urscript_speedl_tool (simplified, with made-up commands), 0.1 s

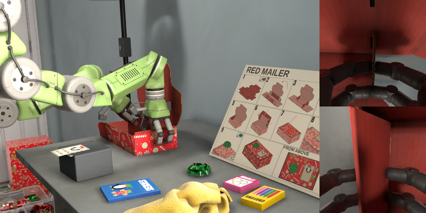R -25 386 1361, 0 100 1, -47 -1 88, 30, tips 18 -22 129, 18 24 129, -18 24 129, -18 -21 129. L -94 356 1568, 61 73 32, -47 0 88, 0, tips 18 7 130, 18 -6 132, -18 -6 129, -18 4 129. Base. Camera 1169, -1 19 98, 100 5 0

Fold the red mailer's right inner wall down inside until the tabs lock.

right: speedl(in_tool([-0.004, -0.007, 0.004, 0.00, 0.00, 0.00]), a=5)
right: rq_move(200)
right: set_thumb([0.000, 0.001, 0.010])
right: set_index([0.000, 0.000, 0.000])
right: set_middle([0.000, 0.000, 0.000])
right: set_ring([0.000, 0.000, 0.000])
left: speedl(in_tool([0.000, 0.000, 0.000, 0.00, 0.00, 0.00]), a=5)
left: rq_move(255)
left: set_thumb([0.000, 0.000, 0.000])
left: set_index([0.000, 0.000, 0.000])
left: set_middle([0.000, 0.000, 0.000])
left: set_ring([0.000, 0.000, 0.000])
set_base([0.000, 0.000, 0.00])
